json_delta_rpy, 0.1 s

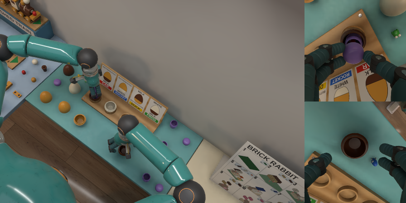R 410 -121 65, -1 1 -100, -72 69 1, 71, tips 0 -44 145, 12 43 146, -12 43 146. L 523 133 92, 5 -3 -100, 56 83 0, 25, tips 0 20 146, 12 -22 147, -12 -22 146. Base. Camera 102 -298 1216, 42 16 -89, 58 -80 13

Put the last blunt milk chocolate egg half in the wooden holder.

{"right": {"position": {"x": -0.5, "y": 0.2, "z": -0.2}}, "left": {"grip": 0.08}}
